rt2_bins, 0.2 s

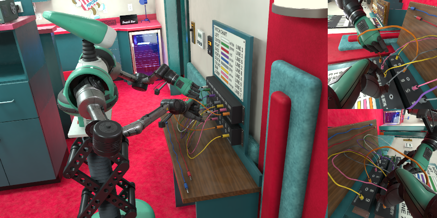R 490 -171 1031, 79 -2 -61, 3 100 1, 12, tips 15 27 124, 15 66 126, 6 43 74, -10 40 66, -21 39 60. L 510 -41 1077, 78 11 -62, -15 99 -1, 12, tips 15 -28 124, 15 -66 125, 6 -43 74, -10 -41 66, -22 -39 60. Base. Camera 217 -1347 1638, 8 91 -41, 99 -13 -8

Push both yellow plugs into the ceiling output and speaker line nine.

0 122 122 131 129 131 105 222 128 128 128 128 128 128 128 128 128 128 128 128 128 128 128 125 164 120 127 130 155 222 128 128 128 128 128 128 128 128 128 128 128 128 128 128 128 128 128 128
